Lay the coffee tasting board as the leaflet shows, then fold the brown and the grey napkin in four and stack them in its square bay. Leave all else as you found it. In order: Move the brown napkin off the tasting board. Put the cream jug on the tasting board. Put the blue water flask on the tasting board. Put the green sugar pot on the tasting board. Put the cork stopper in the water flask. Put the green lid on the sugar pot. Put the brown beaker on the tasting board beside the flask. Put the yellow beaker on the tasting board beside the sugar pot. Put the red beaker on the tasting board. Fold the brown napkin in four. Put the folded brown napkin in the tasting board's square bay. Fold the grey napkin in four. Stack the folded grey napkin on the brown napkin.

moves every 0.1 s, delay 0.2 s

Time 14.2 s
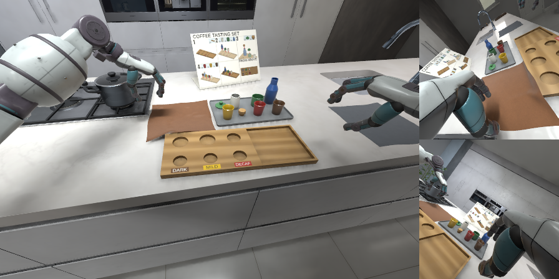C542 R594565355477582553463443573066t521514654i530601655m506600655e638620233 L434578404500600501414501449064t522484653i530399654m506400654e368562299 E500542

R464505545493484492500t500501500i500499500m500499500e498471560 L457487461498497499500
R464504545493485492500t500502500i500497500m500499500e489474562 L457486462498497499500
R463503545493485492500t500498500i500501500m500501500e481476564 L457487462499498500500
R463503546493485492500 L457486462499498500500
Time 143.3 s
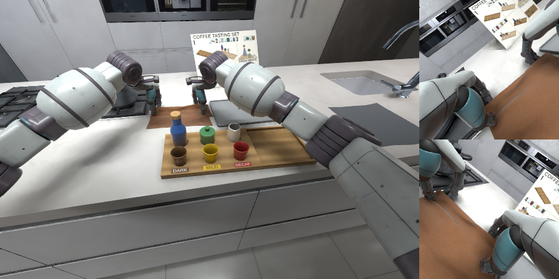C542 R487604426500600499463500593052t522523653i530597654m506593654e580570324 L434603421500600500497500400026t522465653i530418655m506419655e372573299 E500542

Rt499500501
Rt499498501i500500501m500498500
Ri500499500m500498500
hold
R500499500
R500496500t500497500i500502500m500502500
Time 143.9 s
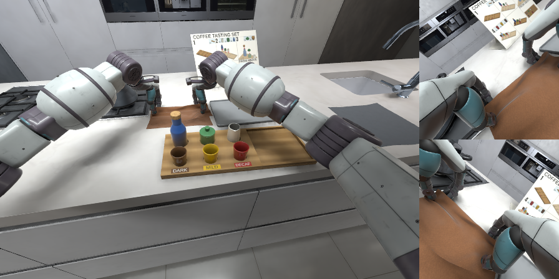C542 R487604426500600500463500593041t522528653i530591654m506588654e580571324 L434603421500600500497500400026t522465653i530418655m506419655e372573299 E500542

R500493501t500496501m500504501
R499494502t500496501m500505501
R499498503t500500501i500498500m500500501
R499500503t500504499i500499500m500498499
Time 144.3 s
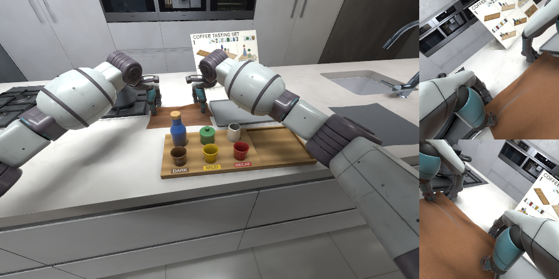C542 R487602426500600500463500593046t521525653i530592654m506591654e580570325 L434603421500600500497500400026t522465653i530418655m506419655e372573299 E500542

R499500503t500502500i500501501m500499500
R499500503t500503500i500499501m500497500
R499500504t500504500i500496500m500496500
R499500504i500494500m500495500
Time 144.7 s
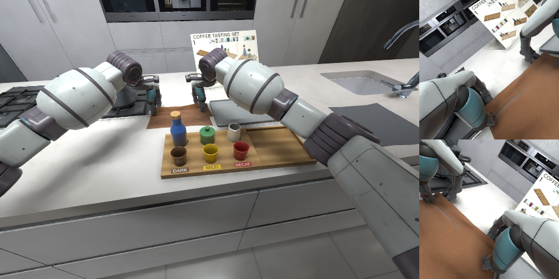C542 R486602427500600499463500593044t522527653i530592655m506590654e578569325 L434603421500600500497500400026t522465653i530418655m506419655e372573299 E500542

R498500503t500504500i500494500m500495500
R498500503t500504500i500495500m500495500
R499500503i500495500
Ri500497499m500499499
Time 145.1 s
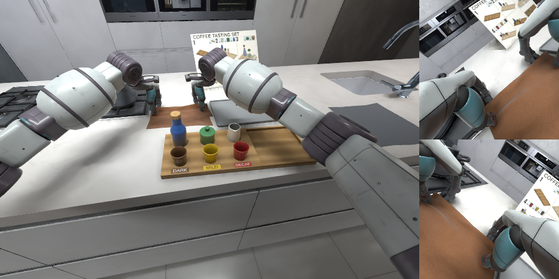C542 R486602428500600499463501593033t522531653i530585655m506584655e577569325 L434603421500600500497500400026t522465653i530418655m506419655e372573299 E500542

Rt500499500i500499500m500499500
R500500500t499500500i500499500
Rt500506499i500496500m500498500
Rt500501500i500499500m500500501
R500503500t500501500i500501500m500501500 L500503500500501500500
R500506500501500500500i500502500m500501500 L500507500
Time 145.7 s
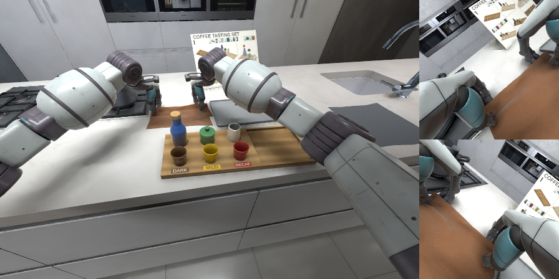C542 R485602429500600500463500593027t521534653i530581655m506581654e576569326 L434603421500600500497500400026t522465653i530418655m506419655e372573299 E500542

R500508500 L500509500
R500506500 L500506500501500500500
R500504500 L500504500
hold
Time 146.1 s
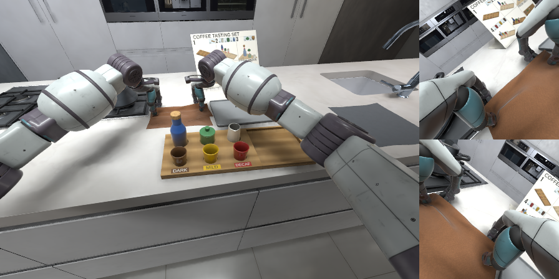C542 R485604429500600500463500593026t521535653i530581654m506582654e576570325 L434605421500600500496500400026t522465653i530418655m506419655e372574299 E500542

hold
Lt500501500
hold
R500504501499500500500t500498501 Lt499502500
L500503501499500500500
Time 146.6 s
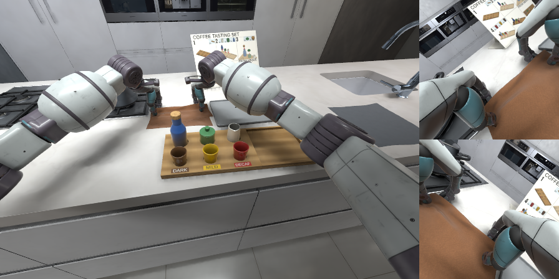C542 R485604429500600500463500593026t521536653i530581654m506582654e576570326 L434605421500600500496500400025t522465653i530418655m506419655e372575299 E500542

hold
L499503501500500500500
Lt500502501
Rt501500500 Li500501500m500501500
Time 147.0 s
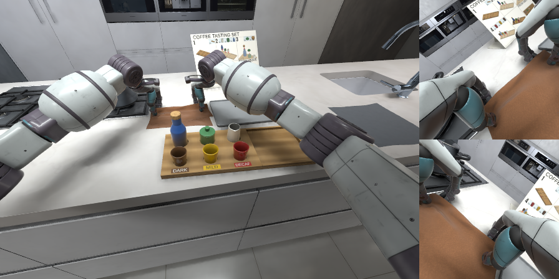C542 R485604429500600499463500593026t521535653i530581654m506582654e576570326 L434605421500600500496500400026t521465653i530418655m506419655e373575299 E500542

Rt500504500i500497500m500496500 Lt500497501i500505500m500505500
Rt500505500i500496500m500495500 Lt500496500i500506500
Rt500505500i500496500 L500504501t500495500i500506500m500506500
Rt500505500i500495500m500495500 Lt500494500i500506500m500506500
Rt500505500i500496500m500495500 Lt500495500i500506500m500506500
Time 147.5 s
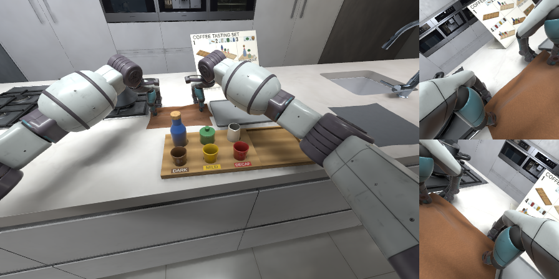C542 R485604429500600499463501593021t521537653i530579654m506579654e576570326 L434605421500600500496500400021t521464654i530422655m506422655e372575299 E500542

Rt500505500i500495500m500495500 L499504501t500494500i500506500m500506500
Rt500505500i500495500m500495500 Lt500494500i500506500m500506500
Rt500506500i500495500m500495500 L499504501499500500500t500494500i500506500m500506500
R500504501499500499500t501506500i500495500m500495500 Lt500493499i500507499m500506499
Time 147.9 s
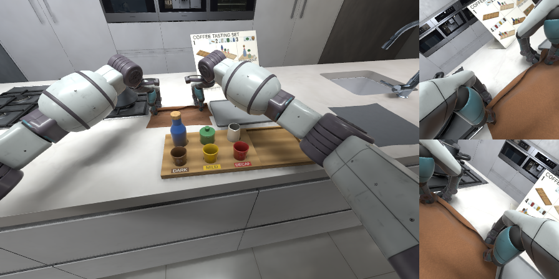C542 R485604429500600499463500593011t521542654i530574655m506573654e576570326 L434605421500600500496500400009t521458654i530429655m506429655e372575299 E500542

Rt501506500i500495500m500495500 Lt500493499i500507499m500506499
Rt500507499i500494500m500495500 Lt500493500i500506499m500505500
Rt500503499i500493499m500494499 Lt501491497i500507497m500502499
Ri500492499m500493499 Lt502478493i499515494m501507497
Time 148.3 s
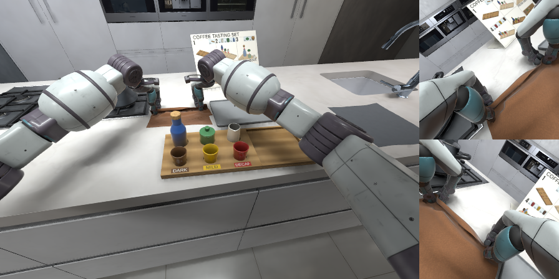C542 R485603429501600499463502593002t521546655i530569655m506568655e575569326 L434605421500600499496499400000t521453654i530435656m506437654e373574299 E500542

Rt501514496i500492497m500496498 Lt504468486i498523490m501511494
Rt502525492i499487494m501494496 Lt504468487
Rt504536486i499481491m501491494
Ri499480491
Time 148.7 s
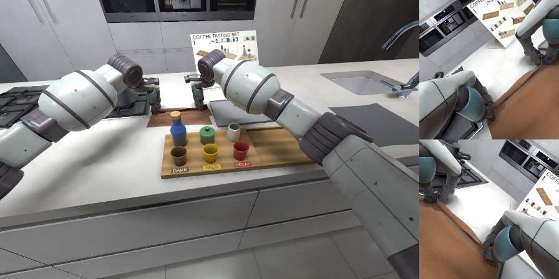C542 R485603429501600499463501593000t521545655i530565655m506565655e575569326 L434605421500600499496499400000t521452654i531436655m506439654e373574299 E500542

hold
Ri495483492
hold
hold
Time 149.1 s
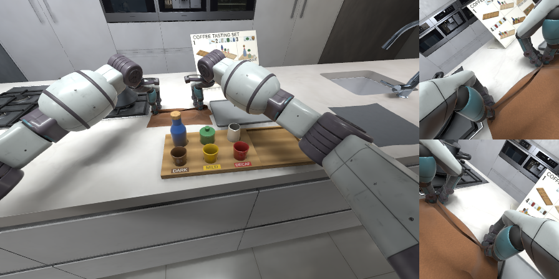C542 R485604429501600499463501593000t521551654i536561654m506565655e575569326 L434605421500600499496499400000t522452654i533436655m506440654e373574299 E500542

R501495501i497483492 L500495501
R501485501501500500500 L500485501
R500476501 L500476501
R500472500501500501500i494485493 L500472499501500500500
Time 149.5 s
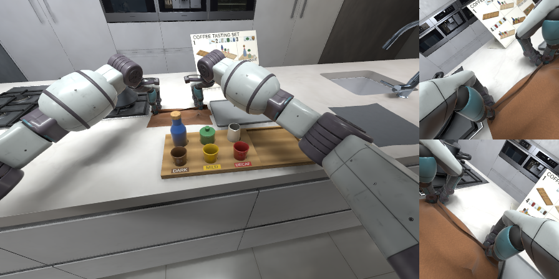C542 R485602429501600499463502593000t519551653i533563654m506566655e575568326 L434604421500600499496499400000t522452654i533436655m506440654e373573299 E500542

R500466500 L500467499
R500463501 L500462500
R500460504i498483492e495475506 L499460504e504479509
R500460507e492473506 L498460507e505478511
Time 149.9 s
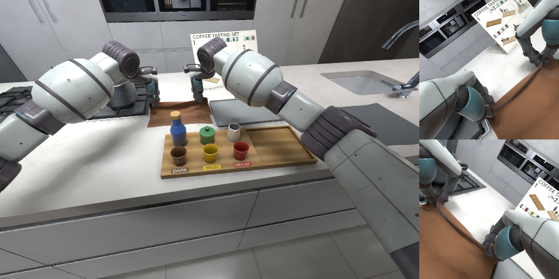C542 R485592429500600500463500593000t517552653i530563654m506566655e575565327 L434594421500600500496500400000t522452654i533436655m506440654e373570301 E500542

R499460512e488472507 L498459511e509477513
R499464515 L497461513e512478515
R499464519t510530488 L497461517e514477515
R498466519 L496463518e515477514
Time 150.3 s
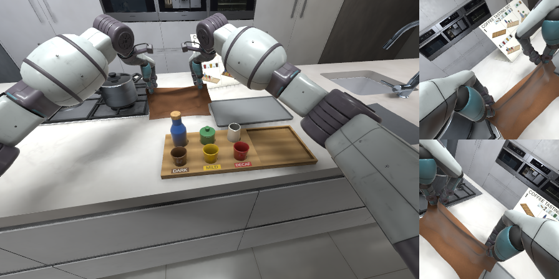C542 R484574432499600500463500593000t515551653i525564654m505567655e570552330 L434575424501600500496500400000t522452654i533436655m506440654e377560307 E500542

R498472516 L497470515
R499479513 L497477512
R500490507 L498489506
R500497503 L498496503
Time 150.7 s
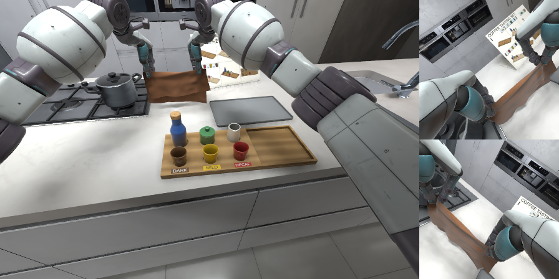C542 R483562438499600499462500593000t515551653i526564654m505567655e563544331 L433563430501600499496499400000t522451654i533436655m506440654e381553311 E500542

R501500501
hold
hold
R503510491 L501510491
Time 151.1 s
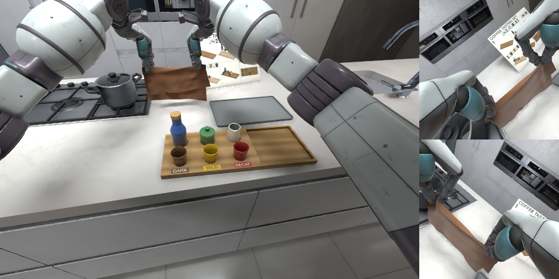C542 R483560440500600500463500593000t515551653i526564654m505567655e561542332 L433560431501600499496499400000t522451654i533436655m506440654e383551312 E500542

R504519482 L502519481500499500500
R505527474 L503528473
R506528471 L504529471
R506530470 L505531469
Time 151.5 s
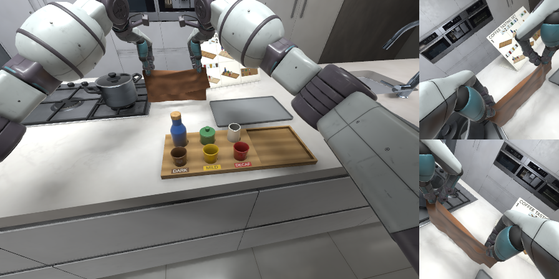C542 R484564436500600500463500593000t515551653i526564654m505567655e568548330 L433564427500600500497500400000t522451654i533436655m506440654e378556308 E500542

R505530470 L505531469e479517480
R505530470 L505531470
R505531469e526521490 L504531470
R505530470 L505531470
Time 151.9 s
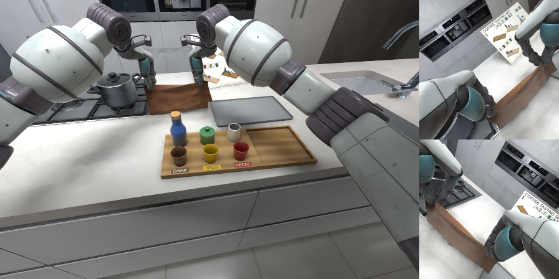C542 R486575424500600501463499593000t515551653i526564654m505567655e580559327 L436576415500600500497500400000t522451654i533436655m506440654e370564300 E500542

R505530470500499499500 L505531469500500500500
R505530469 L505531469
R505530469 L505531469
R505530470499500500500 L505531470499500500500
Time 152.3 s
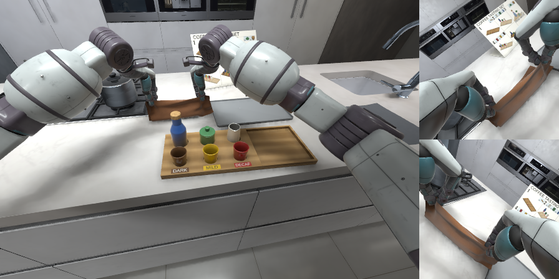C542 R488585413500600501463499593000t515551653i526564654m505567655e587565324 L437586404500600501497501400000t522451654i533436655m506440654e365569294 E500542

R505530470 L505530470e487511481
R504526473 L505526474e489507484
R503521478t509529488 L504521478t503469487
R502513488t508519493i503489495m501494496 L502514487t502479491i497513494m500501497
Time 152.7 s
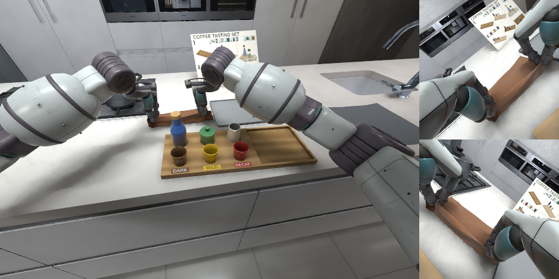C542 R490598400500600501462499593000t515551653i526564654m505567655e597575317 L440599391500600501497501400000t522451654i533436655m506440654e358575284 E500542

R501506496t507499498i504506500m500505498 Lt500499497i497496499m500489500
Rt506486500i503512500m500512499 Lt500512499i498485499m500485500
Rt506483501i502516501m500514500 Lt500516500i498483499m500485500
Rt503483502i501514501m500510501 Lt500516501i499484500m500487501
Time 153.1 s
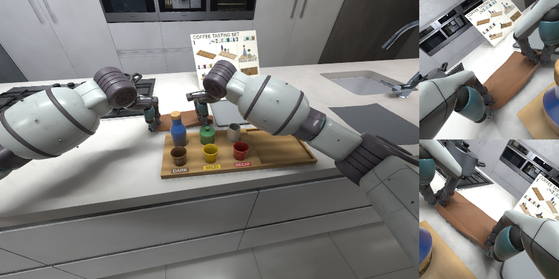C542 R491602396500600501462499593000t516551653i528565654m506569655e598577316 L441604386500600501497501400000t521451653i532435655m506437653e357576282 E500542

R500500499t501493500i500507500 Lt500507500i499493500
Rt500499500i500502500 L500500500t500501500i500499500m500496501
Rt499501500i500499500
hold
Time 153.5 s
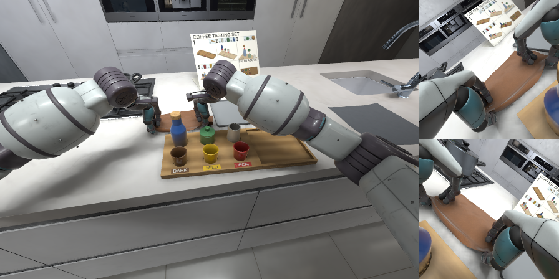C542 R491603395500600501462499593028t522534653i530582655m506582655e598577316 L441604386500600500497500400028t521467653i529417654m506419654e357576282 E500542

hold
R500495500t500499500i500501500m500501500 L500495500t500502500i500498500m500498500
R500489500t500496500i500505500m500504500e501492503 L500490500t500505500i500495500m500494500
R500482500t500494500i500506500m500505500e500488504 L500482500
R500480502e498488505 L500480500
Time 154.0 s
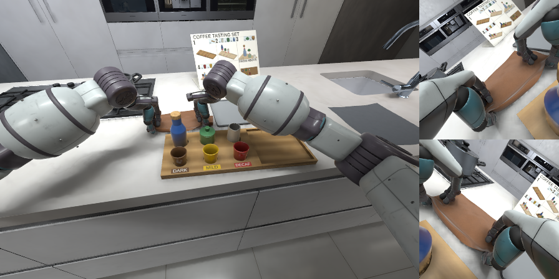C542 R491602395500600501462500593027t521534653i530581655m506582655e598577316 L441604386500600500497500400027t521466653i530418654m506418654e357576282 E500542

R498485512500502500500e493490506 L500484500
R497495523500504500500m500501500
R496500535500505500500
R496501542500506500500
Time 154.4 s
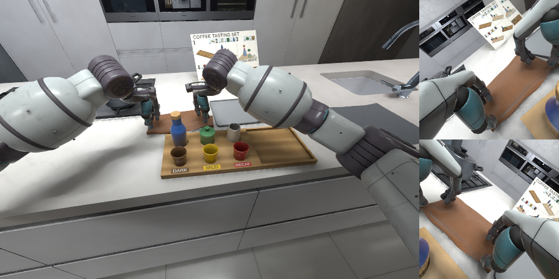C542 R490595398500600501464500593038t521529653i530587655m506587655e595572319 L440596386500600500497500400037t521471653i530413654m506413654e357573284 E500542

R496501544500507500500
R496502541500506500500
R497508531501505500500e481495507
R499513520
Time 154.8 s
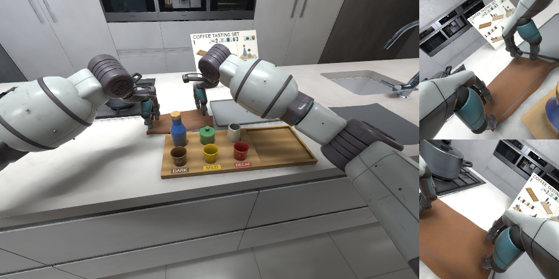C542 R489596412500600499471501596038t521529653i530587655m506587655e587570322 L441597386500600500497500400037t521471653i530413654m506413654e358573284 E500542

R500511509501502500500
hold
hold
hold
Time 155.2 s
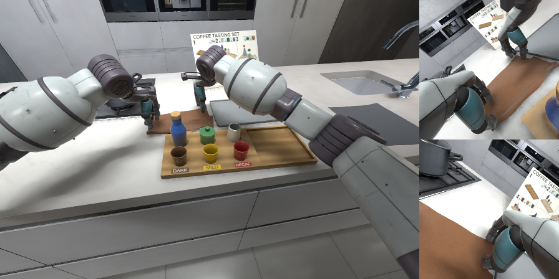C542 R488599422500600499476501597038t521529653i530587655m506587655e581569324 L440597386500600500497500400037t521471653i530413654m506413654e358573284 E500542

R500504500501499500500t500502500i500499500m500499500 L500500500
R501510501501497500500
R502515500501496500500
R502514500501497500500
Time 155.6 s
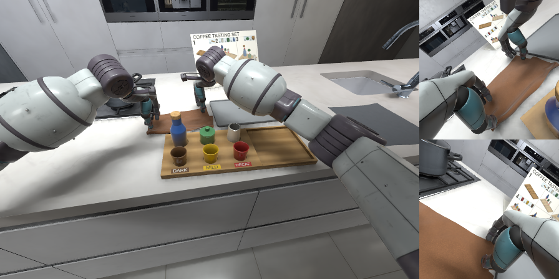C542 R488599422500600500475500597038t521529653i530587655m506587655e581570324 L441596386500600500497500400037t521471653i530413654m506413654e358573284 E500542

R501511500501498500500
R501509500
R501508500
R501507501
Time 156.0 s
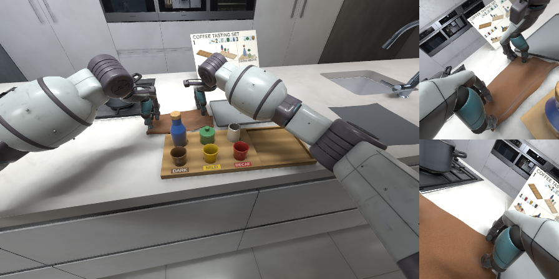C542 R488604422500600501471499596035t521530653i530586655m506586655e583573323 L441596386500600500497500400037t521471653i530413654m506413654e357573284 E500542

Rt500499500i500499500
R501506501t500499500
R501506501499500500500
Ri499500500
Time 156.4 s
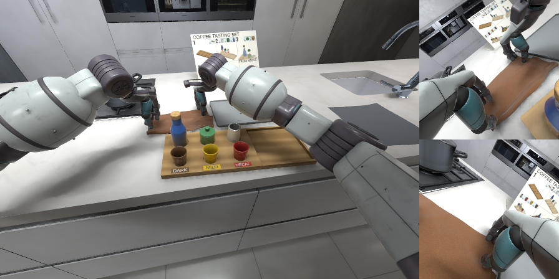C542 R488604422500600501471499596035t521531653i530586655m506586655e583573323 L441596386500600501497501400037t521471653i530413654m506413654e358573284 E500542

hold
hold
R501505500t500502500i500497500m500497500
Rt500504500i500495500m500495500
